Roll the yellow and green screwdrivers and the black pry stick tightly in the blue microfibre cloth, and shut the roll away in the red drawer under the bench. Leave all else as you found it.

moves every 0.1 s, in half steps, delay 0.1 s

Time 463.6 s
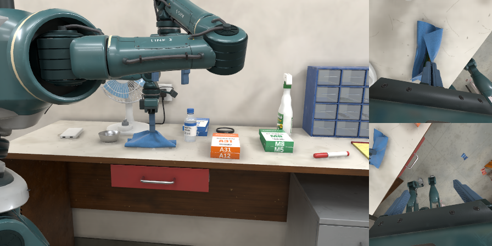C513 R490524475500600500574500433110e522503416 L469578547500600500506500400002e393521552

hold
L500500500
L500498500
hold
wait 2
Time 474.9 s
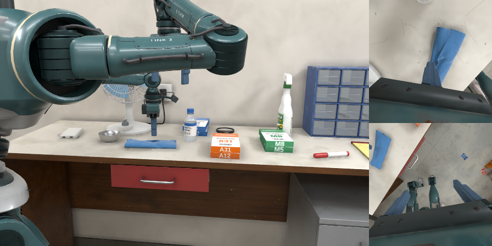C513 R490524475500600500574500433110e522503416 L469585557500600500506500400000e394524551

L502518482
L501504469
L502496464e504496501
L502496464e502494500
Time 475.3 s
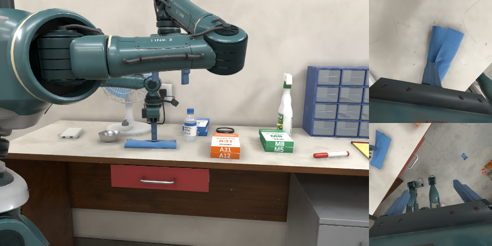C513 R490524475500600500574500433110e522503416 L470588554500600500506500400000e395526550

L502494462
L501496459
L501498459
L503502458
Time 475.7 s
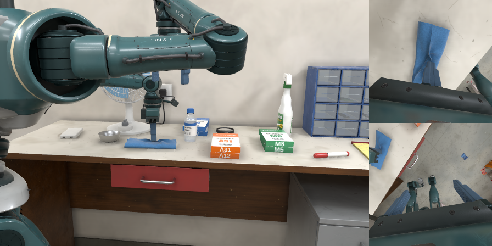C513 R490524475500600500574500433110e522503416 L470587545500600500506500400000e395525550

L503506458
L504510456
L502510455
L501510457
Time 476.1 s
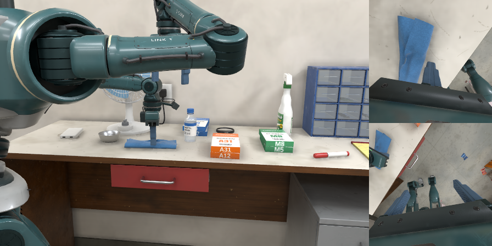C513 R490524475500600500574500433110e522503416 L471588537500600500506500400000e396527549

L501512457
L503508460
L500484473
L495462493
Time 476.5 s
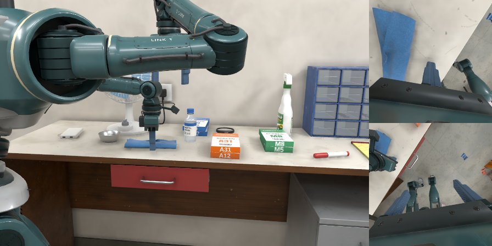C513 R490524475500600500574500433110e522503416 L471590526500600500506500400000e398529547

L495464521e493474513
L494480546
L493490552
L495496542
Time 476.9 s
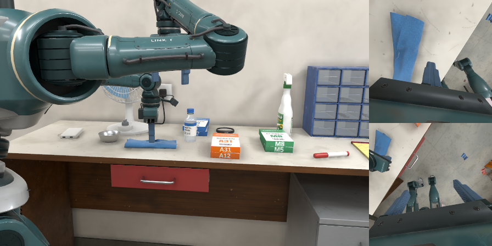C513 R490524475500600500574500433110e522503416 L470584532500600500506500400000e397525549

L499498524
L500500508
hold
hold
L500502518500500500528
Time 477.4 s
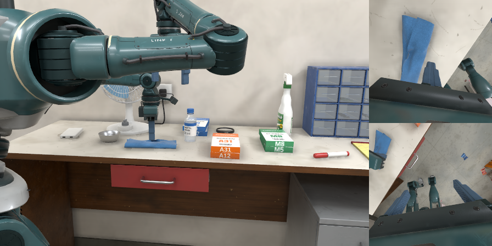C513 R490524475500600500574500433110e522503416 L470584537500600500506500400000e395524550

L502502539
L501504551
L501504553
L502502548
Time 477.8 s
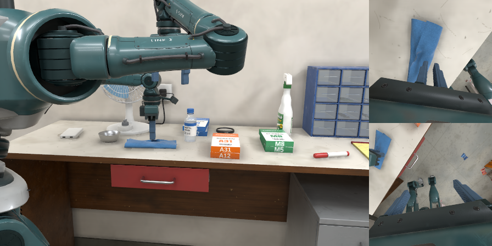C513 R490524475500600500574500433110e522503416 L470584544500600500506500400019e394524550

L502502537
L502502521
L500500508
hold
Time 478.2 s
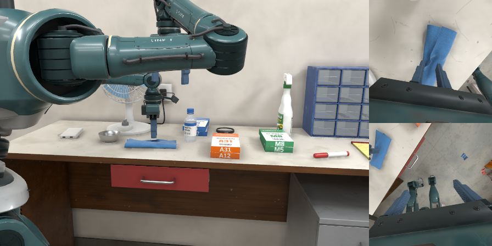C513 R490524475500600500574500433110e522503416 L470585551500600500506500400028e394524550

hold
L502510498
L504518499
L506522499
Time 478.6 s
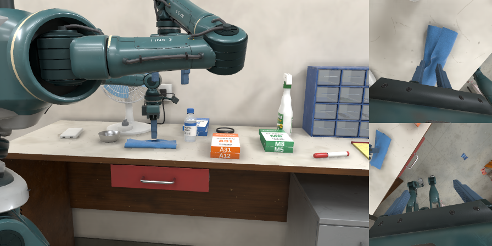C513 R490524475500600500574500433110e522503416 L470586552500600500506500400028e395524550

L506518499
L502512498
hold
L500500500
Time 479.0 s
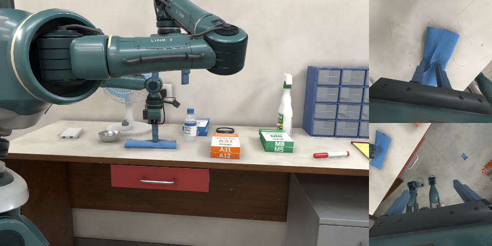C513 R490524475500600500574500433110e522503416 L471589551500600500506500400028e396526549

L500498500500500500495
hold
L500500500500500500495
L500500500500500500495
hold
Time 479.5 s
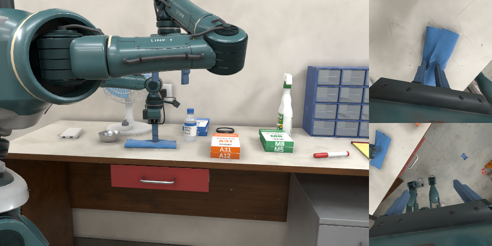C513 R490524475500600500574500433110e522503416 L471589551500600500506500400023e396526549

L500500500500500500495
hold
L500500500500500500496
hold
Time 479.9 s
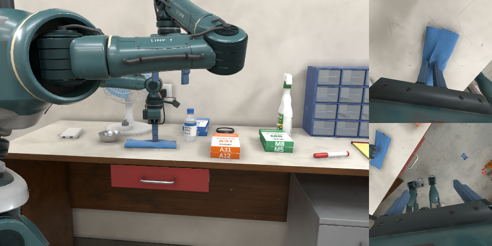C513 R490524475500600500574500433110e522503416 L471589551500600500506500400013e396526549

L500500500500500500497
hold
L500500500500500500497
hold
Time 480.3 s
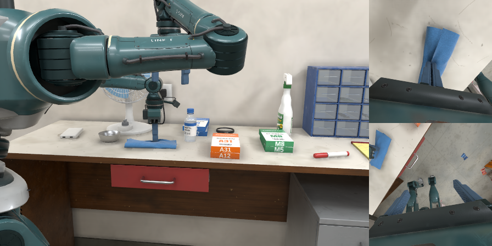C513 R490524475500600500574500433110e522503416 L471589551500600500506500400002e396526549

hold
L500500500500500500505
hold
hold
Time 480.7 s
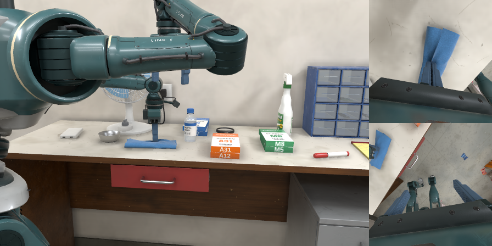C513 R490524475500600500574500433110e522503416 L471589551500600500506500400002e396526549

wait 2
L502486492
L501472484
L501468476498500500500
L501476469496500501500
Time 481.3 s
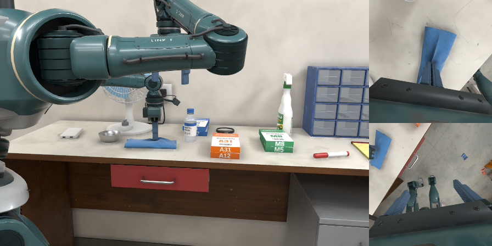C513 R490524475500600500574500433110e522503416 L471586550501600500506500400002e396525550

L502484464494500501500
L503490458494500501500e504494499
L503502458494500501500
L503512458492500500500
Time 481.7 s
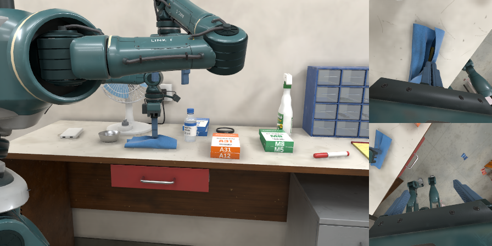C513 R490524475500600500574500433110e522503416 L472582542500600497506496400002e396524550

L502520462492500500500
L502520464492500498500
L501524467492500498500
L502524474494500499500
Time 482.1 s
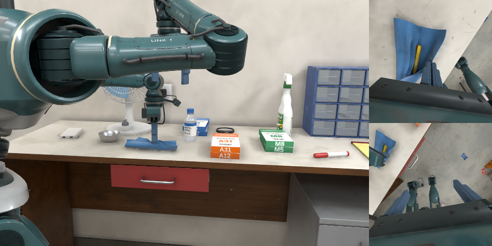C513 R490524475500600500574500433110e522503416 L472586534500600491506491401002e397526548

L501526478494500501500
L500522480494500501500
L500514490
hold
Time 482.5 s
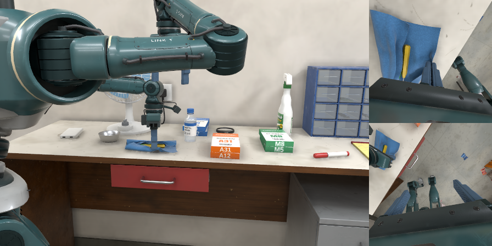C513 R490524475500600500574500433110e522503416 L472590529500599487506487401002e398530547

L500500500
hold
hold
L500504498504500499490
L501508496508500500532
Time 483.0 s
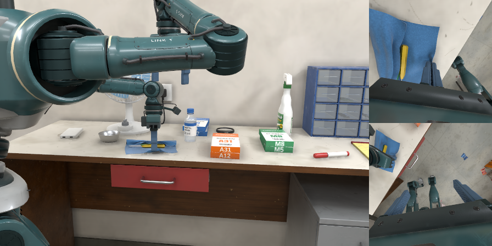C513 R490524475500600500574500433110e522503416 L473591528501599486506486401002e398531547

hold
hold
hold
hold
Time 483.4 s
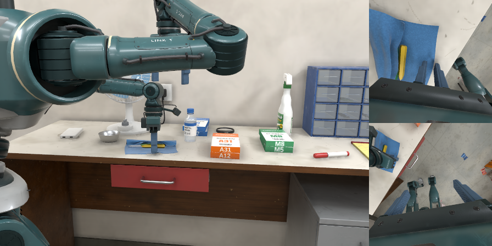C513 R490524475500600500574500433110e522503416 L473592527501599490506490401023e398531546

hold
L500496500
L500482498502500500500
L500466500506500501494
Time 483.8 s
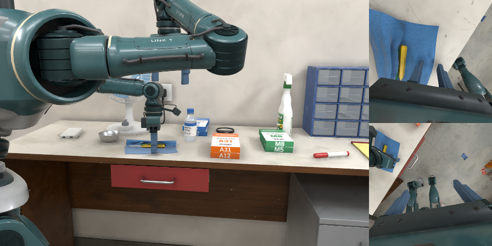C513 R490524475500600500574500433110e522503416 L473592527501599490506490401034e398530546

L500460510508500500500
L501466525508500500500
L501482543506500501500
L499496559506500501500
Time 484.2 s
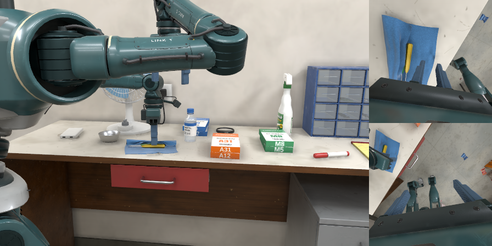C513 R490524475500600500574500433110e522503416 L473585529501600494506494400028e398526548

L500502567506500501500
L500502566504500499500e497490505
L501502553504500499500e495488505
L499502541
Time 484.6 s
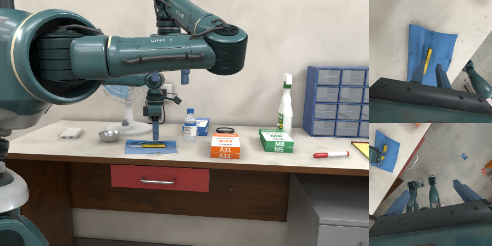C513 R490524475500600500574500433110e522503416 L473584543500600498506498400028e397524549

L499500522502500500500
L500500508
hold
hold
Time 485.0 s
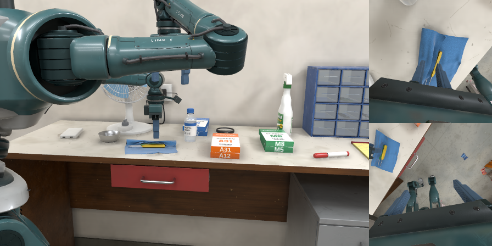C513 R490524475500600500574500433110e522503416 L472584549500600500506500400028e397523549

L498514498
L496526499
L496528499
L498520500
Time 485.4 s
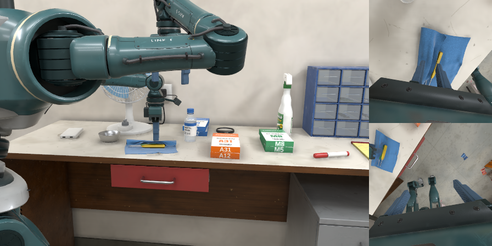C513 R490524475500600500574500433110e522503416 L472587549500600500506500400028e397525549

L498512500
hold
hold
L500500500500500500495
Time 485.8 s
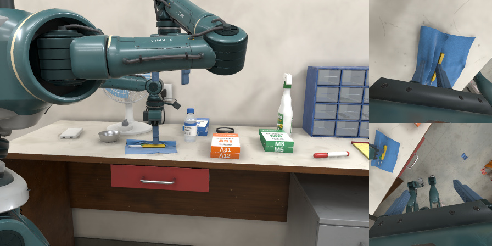C513 R490524475500600500574500433110e522503416 L472590549500600500506500400028e397526549

hold
L500500500500500500495
hold
L500498500500500500495
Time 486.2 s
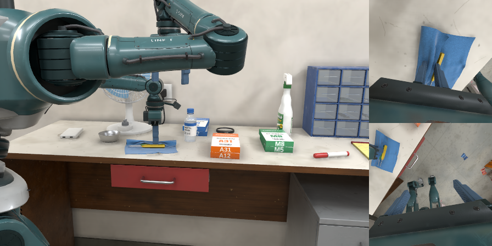C513 R490524475500600500574500433110e522503416 L472590549500600500506500400019e397526549

hold
L500500500500500500496
hold
L500500500500500500497
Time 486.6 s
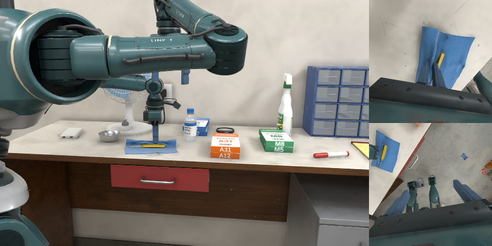C513 R490524475500600500574500433110e522503416 L472590549500600500506500400010e397526549

hold
L500500500500500500497
hold
hold
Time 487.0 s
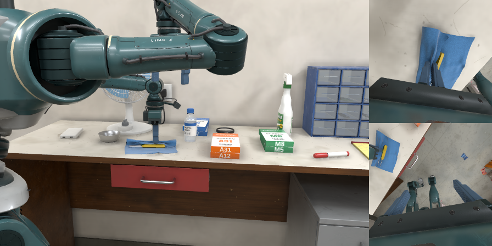C513 R490524475500600500574500433110e522503416 L472590549500600500506500400007e397526549

L498494508498500500500
L497488514494500499500
L496486520494500499500
L495486521494500501500
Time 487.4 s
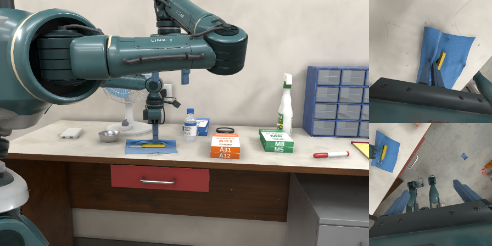C513 R490524475500600500574500433110e522503416 L471589550500600498506498400007e396526549

L495488523492500500500
L494490525492500500500
L494496527494500501500
L494500527494500499505
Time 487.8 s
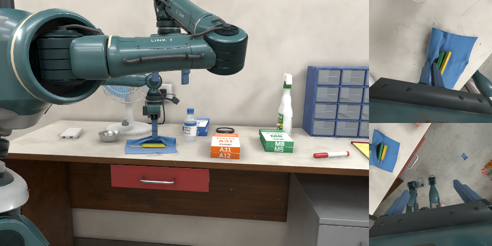C513 R490524475500600500574500433110e522503416 L470586555500600492506492400006e395525550

L495506523494500499500
L495508521
L499506512498500500500
hold
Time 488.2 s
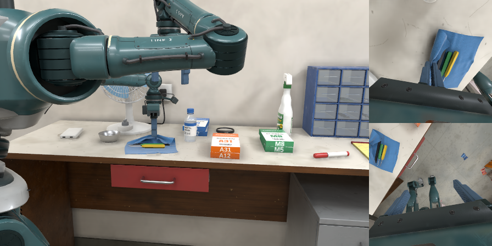C513 R490524475500600500574500433110e522503416 L469587560501599488506488401006e395525550

L500500500
hold
L500500502
L497504512
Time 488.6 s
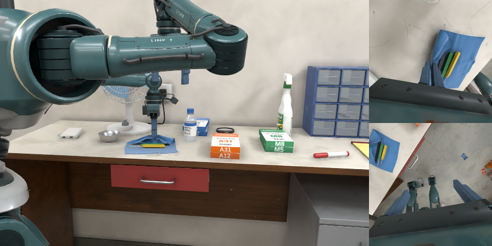C513 R490524475500600500574500433110e522503416 L469587561501599488506488401006e396525549

L497510522
L497516524
L497516522502500500500
L498516520
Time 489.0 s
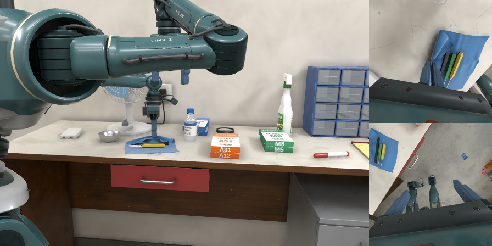C513 R490524475500600500574500433110e522503416 L469589565501599488506488401006e397526549

L499516516504500501500
L500510508
hold
L498500502
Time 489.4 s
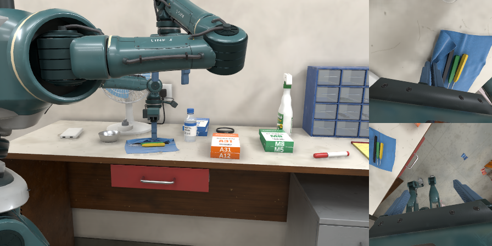C513 R490524475500600500574500433110e522503416 L468592568500599490506490401006e398527548

hold
hold
hold
L500500500500500500526
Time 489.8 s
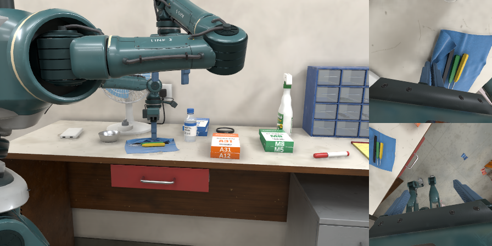C513 R490524475500600500574500433110e522503416 L468592568500599490506490401006e398527548

hold
hold
hold
hold
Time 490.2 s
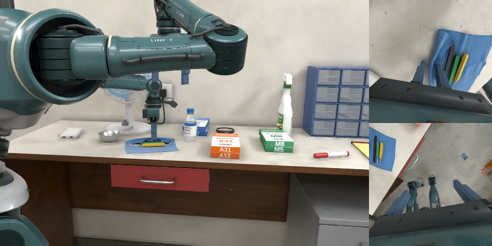C513 R490524475500600500574500433110e522503416 L468592568500599490506490401030e398527548

L500490498
L501478496502500500500
L499468494506500499500
L499466487508500500500e482478515
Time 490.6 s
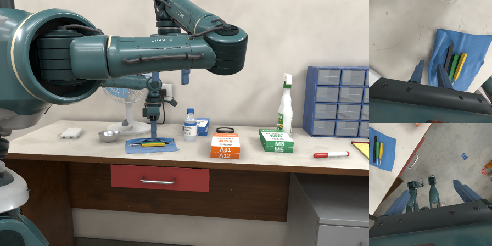C513 R490524475500600500574500433110e522503416 L468590568500600490506490401032e397526549

L495470478508500502500
L491474467508500502500
L489478467508500500500
L491482474506500499500
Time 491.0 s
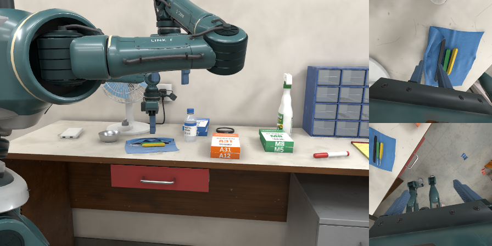C513 R490524475500600500574500433110e522503416 L467583563500600497506497400032e393522552

L496490483
hold
hold
L497518493500492500497
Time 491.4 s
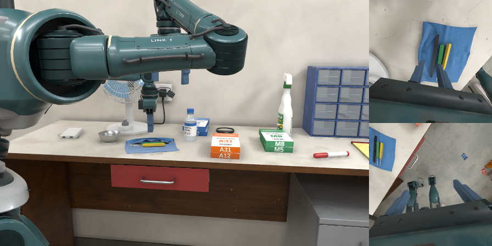C513 R490524475500600500574500433110e522503416 L466581559500600500506500400032e390521553

L495534485500486500500
L493540484500486500497
L495536487500488500500
L496530491500492500497
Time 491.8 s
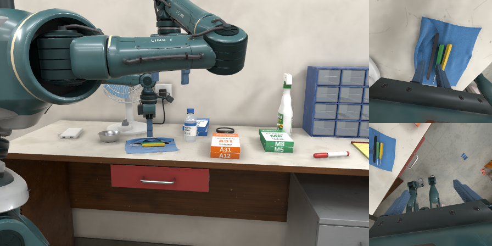C513 R490524475500600500574500433110e522503416 L465585557500600500512500401026e390524553

L499524496
L500520500500500500497
L500518500
L498520500500500502497
